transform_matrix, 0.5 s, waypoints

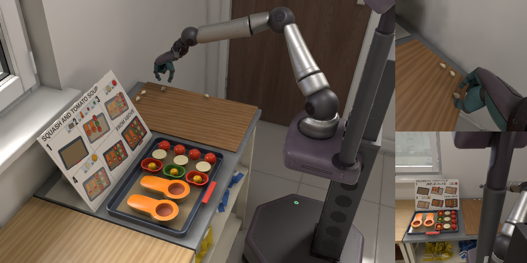R 718 -95 90, 0 0 -100, 100 6 0, 17, tips 15 25 124, 15 69 126, 7 44 74, -10 40 66, -21 39 59. Base. Camera 33 1331 1080, 27 -73 -63, -93 -36 1
matrix: -0.062 0.998 -0.004 0.718 0.998 0.062 -0.002 -0.095 -0.002 -0.004 -1.000 0.090; gripper: 0.017; thumb: 0.015 0.025 0.124; index: 0.015 0.069 0.126; middle: 0.007 0.044 0.074; ring: -0.010 0.040 0.066; little: -0.021 0.039 0.059
base: 0.000 0.000 0.000

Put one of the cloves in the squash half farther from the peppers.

matrix: -0.065 0.998 0.001 0.737 0.998 0.065 -0.004 -0.123 -0.004 0.001 -1.000 0.083; thumb: 0.015 0.025 0.125; index: 0.015 0.070 0.126; little: -0.022 0.040 0.058
